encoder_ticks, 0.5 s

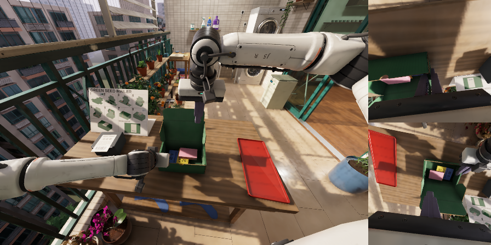R joints 116 40 -101 104 -86 90 -95, 497 -195 1081, 27 -12 -96, 38 92 0, 0. L joints 82 17 -108 102 -144 61 -97, 534 -32 870, 60 -25 -76, 38 92 0, 9. Torso joints 381. Base. Head -18 38. Camera 150 -27 1363, 75 -24 -62, -31 -95 0
3370,2500,902,3235,1070,3074,970,0,2986,2245,824,3207,408,2737,942,9,381,0,0,2048,1843,2481

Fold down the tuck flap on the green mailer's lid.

3355,2380,913,2957,1099,3092,814,0,2971,2245,812,3198,395,2725,946,0,380,0,0,2048,1845,2481
